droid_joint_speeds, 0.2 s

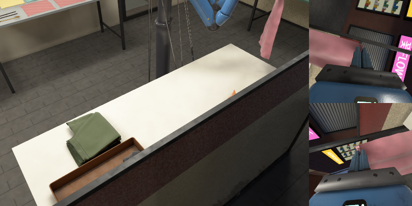R joints -11 28 134 -12 -87 -86, 625 -160 618, 96 -3 -26, -26 1 -97, 5. L joints -28 32 125 -25 -84 -80, 633 31 618, 96 -3 -27, 27 -1 96, 7. Torso joints 826. Base. Camera 386 -1896 1246, -21 69 -69, 96 29 0

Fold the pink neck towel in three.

[-0.09, 0.24, -0.05, -0.17, 0.02, 0.00, 0.92, 0.08, 0.19, -0.02, 0.10, 0.10, -0.12, 0.92, 0.000, 0.000, 0.000, 0.00]
